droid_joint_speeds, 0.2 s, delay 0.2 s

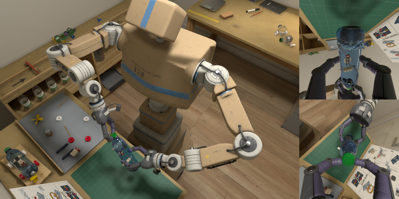R joints 97 14 -76 98 -71 -2 138, 421 26 225, 21 52 -83, 75 46 48, 24, tips 0 -22 129, 0 18 130. L joints 77 54 -102 107 -10 15 -36, 426 98 137, 23 -88 -40, 97 16 20, 45, tips 0 33 146, 0 -28 146. Torso joints 538. Base. Camera 710 410 1087, -50 -34 -79, -56 83 0

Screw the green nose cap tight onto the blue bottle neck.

[0.12, 0.00, -0.18, -0.05, 0.14, 0.18, 0.59, 0.93, 0.000, 0.000, 0.000, 0.000, 0.000, 0.000, 0.00, 0.00, 0.00, 0.00, 0.00, 0.00, 0.00, 0.76, 0.000, 0.000, 0.000, 0.000, 0.000, 0.000, -0.001, 0.000, 0.000, 0.00]
